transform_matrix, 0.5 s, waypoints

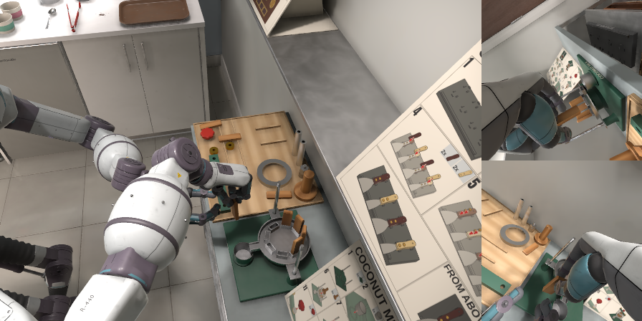R 758 -138 188, 9 -6 -99, 100 4 9, 0, tips 21 44 153, 25 69 155, 9 55 79. L 700 -105 146, 100 -1 -7, 1 100 0, 34, tips 22 -31 153, 30 -85 154, 6 -85 154. Base. Camera 633 -705 1027, 16 63 -76, 98 -22 2
right matrix: -0.035 0.995 0.088 0.758 0.997 0.040 -0.059 -0.138 -0.062 0.086 -0.994 0.188; gripper: 0.000; thumb: 0.021 0.044 0.153; index: 0.025 0.069 0.155; middle: 0.009 0.055 0.079
left matrix: -0.073 0.007 0.997 0.700 0.000 1.000 -0.007 -0.105 -0.997 0.000 -0.073 0.146; gripper: 0.034; thumb: 0.022 -0.031 0.153; index: 0.030 -0.085 0.154; middle: 0.006 -0.085 0.154
base: 0.000 0.000 0.000

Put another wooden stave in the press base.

right matrix: -0.562 0.824 0.074 0.797 0.827 0.562 0.023 -0.201 -0.023 0.074 -0.997 0.180; thumb: 0.022 0.055 0.150; index: 0.026 0.057 0.151
left matrix: -0.560 0.008 0.829 0.743 0.003 1.000 -0.008 0.011 -0.829 -0.003 -0.560 0.138; thumb: 0.021 -0.030 0.153; index: 0.030 -0.086 0.154; middle: 0.006 -0.084 0.154
